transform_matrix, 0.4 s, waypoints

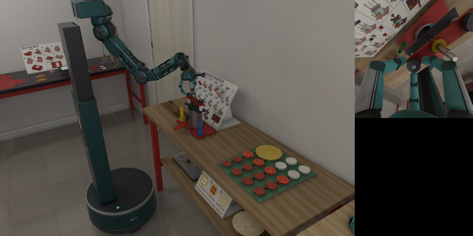R 478 -286 223, 0 0 -100, -95 -32 0, 40, tips 0 -28 152, 25 14 152, -24 14 152. Base. Camera -345 -1714 906, 40 79 -46, 88 -48 -5
matrix: 0.322 -0.947 0.000 0.478 -0.947 -0.322 0.004 -0.286 -0.004 -0.001 -1.000 0.223; gripper: 0.040; thumb: 0.000 -0.028 0.152; index: 0.025 0.014 0.152; middle: -0.024 0.014 0.152
base: 0.000 0.000 0.000

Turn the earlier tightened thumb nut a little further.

matrix: 0.321 -0.947 0.000 0.478 -0.947 -0.321 0.003 -0.286 -0.003 -0.001 -1.000 0.221; gripper: 0.032; thumb: 0.000 -0.024 0.152; index: 0.021 0.012 0.152; middle: -0.020 0.012 0.152
